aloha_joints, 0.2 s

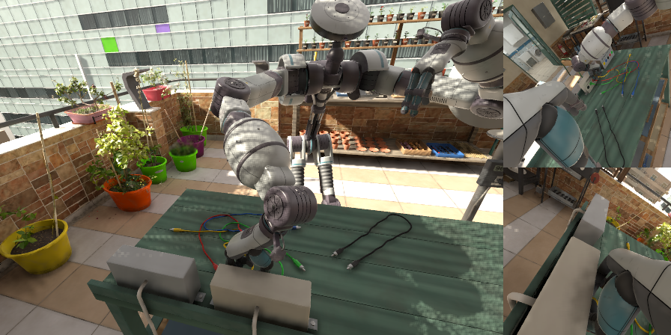R joints 117 38 -116 61 -97 92 -40, 848 -465 43, 8 10 -99, -45 -89 -13, 0, tips 21 46 132, 27 71 135, 9 56 78. L joints 101 42 -44 121 87 -92 18, 585 73 393, 0 1 -100, -58 82 1, 119, tips 22 14 152, 30 -130 154, 6 -130 154. Torso joints 467. Base. Camera 1234 -473 568, -88 5 -47, 9 100 -4
[1.760, 0.735, -0.771, 2.106, 1.521, -1.609, 0.320, 1.00, 0.022, 0.014, 0.152, 0.030, -0.130, 0.154, 0.006, -0.130, 0.154, 2.049, 0.671, -2.018, 1.066, -1.688, 1.609, -0.697, 0.00, 0.021, 0.046, 0.132, 0.027, 0.071, 0.135, 0.009, 0.056, 0.078, 0.467, 0.000, 0.000, 0.000]

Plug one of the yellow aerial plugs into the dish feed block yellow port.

[1.757, 0.734, -0.773, 2.099, 1.519, -1.607, 0.314, 1.00, 0.022, 0.014, 0.152, 0.030, -0.130, 0.154, 0.006, -0.130, 0.154, 2.041, 0.653, -2.016, 1.028, -1.687, 1.605, -0.721, 0.00, 0.028, 0.068, 0.119, 0.032, 0.048, 0.120, 0.009, 0.056, 0.078, 0.467, 0.000, 0.000, 0.001]
